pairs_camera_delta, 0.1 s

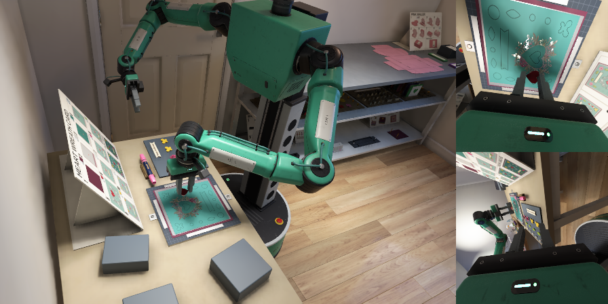R -366 -183 1318, 32 89 -33, -30 43 85, 31. L -139 119 1046, -14 77 62, -89 17 -42, 26. Base. Camera 1666, 14 -78 -62

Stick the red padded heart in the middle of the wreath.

R: position x=+0 y=+0 z=+0 rotation rx=+0.0 ry=-0.1 rz=+0.1 | L: position x=+16 y=+26 z=-16 rotation rx=-0.2 ry=+0.2 rz=-0.2 grip=-4 | base forward=+0 left=+0 turn_left=+0.0
